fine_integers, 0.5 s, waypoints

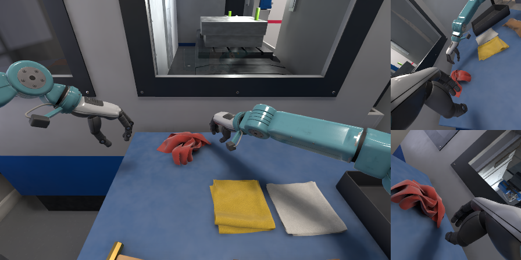R 727 -85 70, 34 7 -94, 79 52 33, 25, tips 15 27 125, 21 67 125, 4 67 125. L 601 218 153, 4 -8 -100, -49 87 -9, 32, tips 15 -23 124, 21 -70 125, 4 -70 125. Base. Head 0 36. Camera 203 0 469, 81 0 -58, 0 -100 0
72744,-8451,7001,13809,24968,3405,2504,1513,2680,12466,2092,6689,12533,429,6679,12496,60132,21819,15291,-8002,30151,-1306,3232,1521,-2292,12445,2107,-7030,12516,418,-7017,12495,0,0,0,-10,6212

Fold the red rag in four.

73584,-5252,4473,17894,20985,8436,3222,1516,2303,12466,2092,7047,12531,430,7020,12497,60139,21809,15265,-8005,30153,-1301,3225,1529,-2303,12436,2103,-7010,12512,428,-7043,12478,-1,-2,0,-10,6216
